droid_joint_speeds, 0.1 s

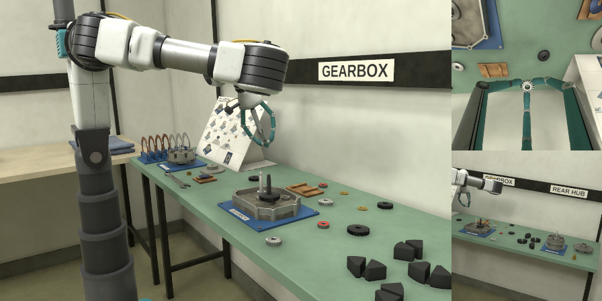R joints 75 45 -88 130 52 -84 25, 549 -85 154, 40 8 -91, 42 87 26, 27, tips 0 -19 199, 18 10 199, -17 10 200. Torso joints 396. Base. Camera -118 -1145 416, 43 88 -22, 89 -45 -6

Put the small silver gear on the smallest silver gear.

[-0.07, 0.58, 0.14, 0.34, 0.31, 0.04, 0.01, 0.93, 0.000, 0.000, 0.000, 0.000, 0.000, 0.000, 0.000, 0.000, 0.000, 0.000, 0.000, 0.000, 0.00]
